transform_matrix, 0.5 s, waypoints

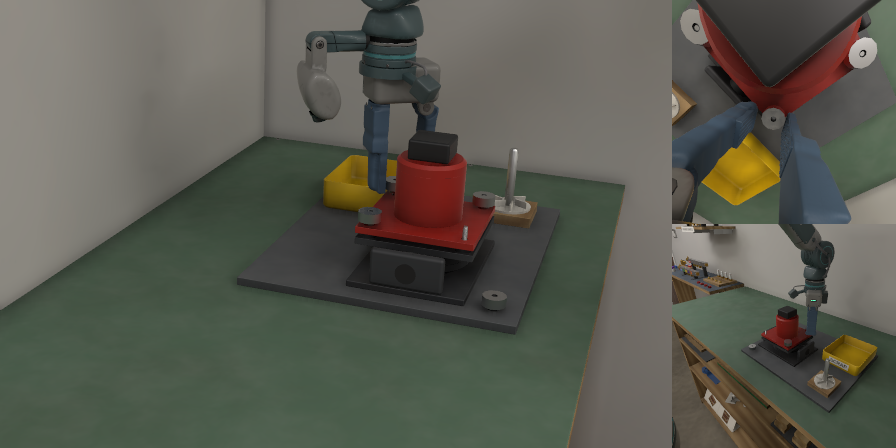R 666 74 90, -1 0 -100, 60 80 0, 34. Camera 40 1086 488, 53 -77 -36, -82 -58 4
matrix: -0.797 0.604 -0.005 0.666 0.604 0.797 0.003 0.074 0.006 -0.001 -1.000 0.090; gripper: 0.034

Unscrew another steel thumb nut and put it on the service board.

matrix: -0.440 0.898 -0.002 0.664 0.898 0.440 0.001 0.066 0.002 -0.002 -1.000 0.090; gripper: 0.000
